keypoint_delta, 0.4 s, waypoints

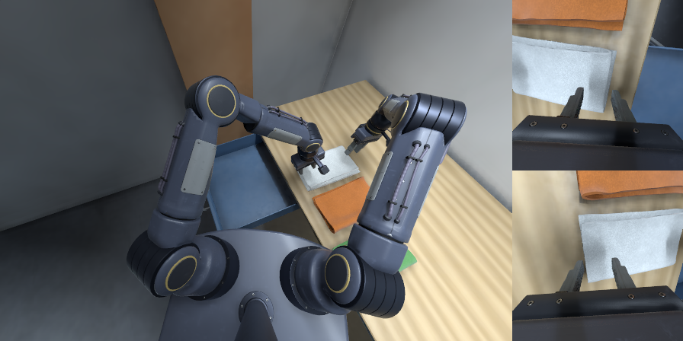R 409 676 481, -21 97 -9, -90 -23 -37, 46. L 204 677 395, 21 97 8, -90 22 -38, 46. Base. Head 6 60. Camera 1555, 0 87 50, 100 0 0

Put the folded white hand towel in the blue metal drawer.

R500554495500500502501501501 L505552499 B500500500 E501500
